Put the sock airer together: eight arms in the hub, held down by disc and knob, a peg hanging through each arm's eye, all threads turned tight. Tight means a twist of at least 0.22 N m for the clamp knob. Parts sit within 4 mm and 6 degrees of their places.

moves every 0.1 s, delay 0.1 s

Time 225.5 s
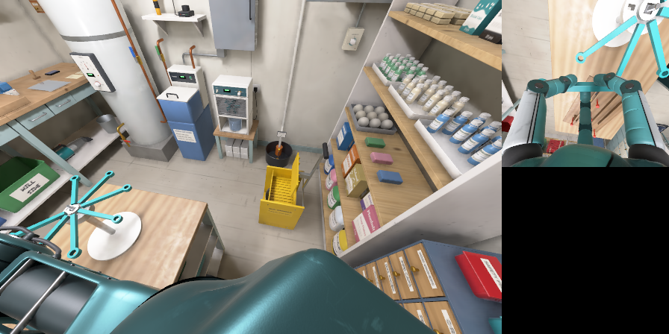C550 R330601284493600500585506447023t500476653i521512653m489506654e407572259 E453549

B511499458
R500499499 B509499467
B507499475
R500499498 B504500482
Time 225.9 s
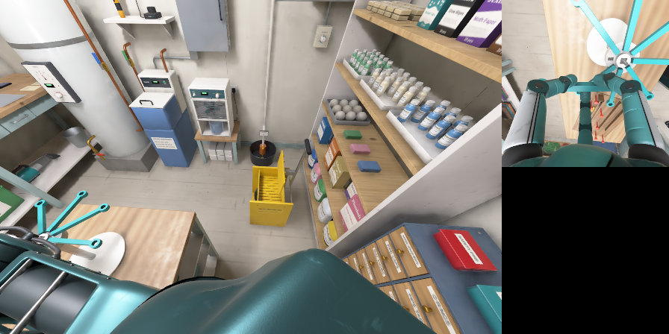C550 R329601283493600500585506447023t500476653i521512653m489506654e407571258 E453549

R500499497 B502500490
hold
hold
hold
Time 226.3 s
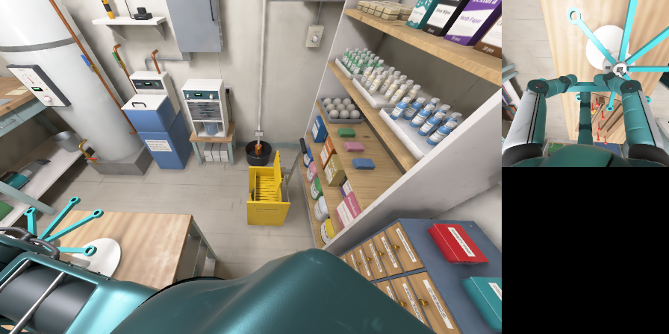C550 R329601283493600500585506447023t500476653i521512653m489506654e407571259 E453549

hold
hold
E505500
E522499
E548498
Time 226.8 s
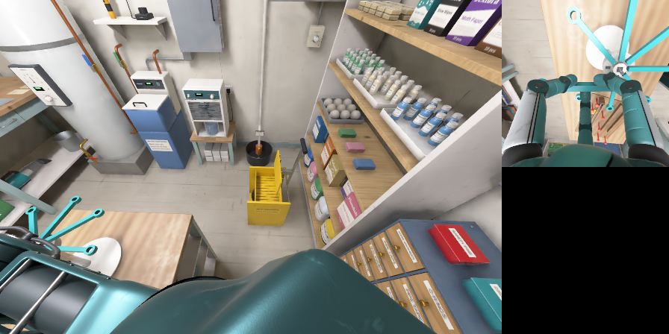C550 R331601287493600500584506445023t500476653i521512653m489506654e408571261 E454549

E578496
E607495
E632493
E651492
